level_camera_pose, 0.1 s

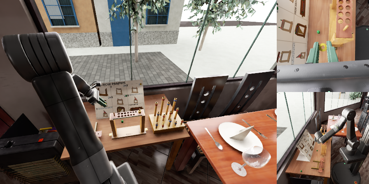R -229 500 552, 51 85 15, 28 0 -96, 17. Base. Camera 766, 0 59 81, 100 0 0
R443625388551585515528500404017 B500500500

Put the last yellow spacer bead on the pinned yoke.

R452620381552585513523500403007
